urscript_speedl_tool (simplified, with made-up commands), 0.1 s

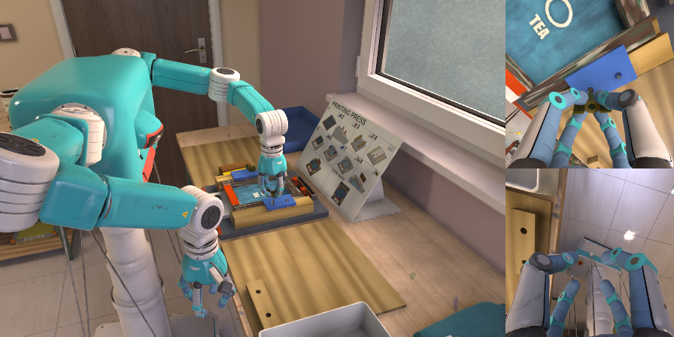R -108 581 536, 0 100 0, -97 0 23, 40, tips 0 -27 123, 27 0 123, 0 27 123, -27 0 123. L 37 594 944, 0 100 1, 86 -1 52, 13, tips 0 15 123, 12 0 123, 0 -12 123, -15 0 123. Base. Camera 703, -2 48 88, 100 3 0

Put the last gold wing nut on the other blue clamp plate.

right: speedl(in_tool([0.000, 0.000, 0.000, 0.00, 0.00, 0.00]), a=5)
right: rq_move(173)
right: set_thumb([0.000, 0.000, 0.000])
right: set_index([0.000, 0.000, 0.000])
right: set_middle([0.000, 0.000, 0.000])
right: set_ring([0.000, 0.000, 0.000])
left: speedl(in_tool([-0.003, -0.005, 0.005, 0.00, 0.00, 0.00]), a=5)
left: rq_move(255)
left: set_thumb([0.000, 0.000, 0.000])
left: set_index([0.001, 0.000, 0.010])
left: set_middle([0.000, 0.004, 0.010])
left: set_ring([0.000, 0.000, 0.000])
set_base([0.000, 0.000, 0.00])
